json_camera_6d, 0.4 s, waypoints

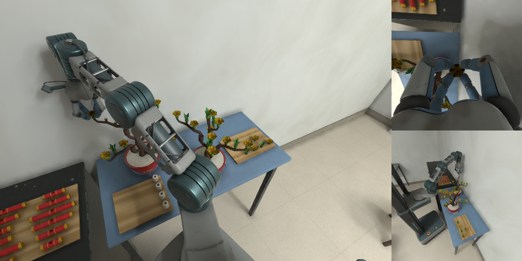R -411 -71 748, -11 66 74, 29 -69 66, 29, tips 0 -24 157, 25 0 156, 0 25 157, -23 0 157. Base. Head -45 44. Camera 790, 0 -72 -69
{"arm": {"position": [-0.411, -0.071, 0.748], "rotation": [-0.949, -0.292, 0.117, 0.294, -0.691, 0.661], "gripper": 0.029, "thumb": [0.000, -0.024, 0.157], "index": [0.025, 0.000, 0.156], "middle": [0.000, 0.025, 0.157], "ring": [-0.023, 0.000, 0.157]}, "base": [0.000, 0.000, 0.000], "head": [-0.787, 0.767]}

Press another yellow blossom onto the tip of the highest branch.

{"arm": {"position": [-0.412, -0.068, 0.751], "rotation": [-0.949, -0.293, 0.115, 0.293, -0.690, 0.661], "gripper": 0.014, "thumb": [0.000, -0.020, 0.155], "index": [0.019, -0.001, 0.154], "middle": [0.001, 0.019, 0.154], "ring": [-0.018, -0.001, 0.155]}, "base": [0.000, 0.000, 0.001], "head": [-0.787, 0.767]}
